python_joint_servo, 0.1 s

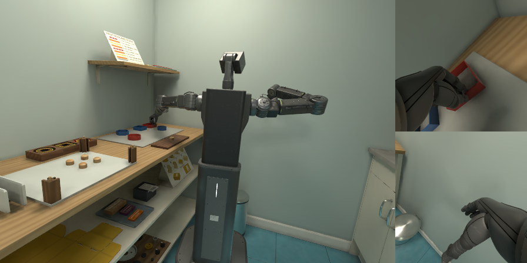R joints 141 84 -119 137 79 -79 54, 406 -287 226, 0 0 -100, 100 0 0, 81, tips 13 -10 103, 18 89 104, 3 90 105, -11 90 102, -24 88 86. L joints 81 59 -94 46 58 -63 74, 560 646 36, 0 1 -100, -25 -97 -1, 0, tips 12 -36 104, 19 -44 105, 6 -44 105, -8 -34 53, -17 -33 48. Torso joints 724. Base. Camera -1193 -52 406, 96 16 -22, 18 -98 6
right.servo_j([2.458, 1.471, -2.079, 2.399, 1.387, -1.372, 0.941])
right.gripper.move(0.081)
right.move_thumb(0.013, -0.010, 0.103)
right.move_index(0.018, 0.089, 0.104)
right.move_middle(0.003, 0.090, 0.105)
right.move_ring(-0.011, 0.090, 0.102)
right.move_little(-0.024, 0.088, 0.086)
left.servo_j([1.408, 1.027, -1.646, 0.795, 1.015, -1.105, 1.300])
left.gripper.move(0.000)
left.move_thumb(0.012, -0.036, 0.104)
left.move_index(0.019, -0.044, 0.105)
left.move_middle(0.006, -0.044, 0.105)
left.move_ring(-0.008, -0.034, 0.053)
left.move_little(-0.017, -0.033, 0.048)
torso.move(0.724)
base.move(0.000, 0.000, 0.000)

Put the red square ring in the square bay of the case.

left.servo_j([1.411, 1.029, -1.646, 0.798, 1.014, -1.108, 1.299])
left.move_thumb(0.017, -0.067, 0.085)
left.move_index(0.015, -0.027, 0.096)
left.move_middle(0.004, -0.028, 0.095)
left.move_ring(-0.008, -0.034, 0.050)
left.move_little(-0.017, -0.033, 0.045)
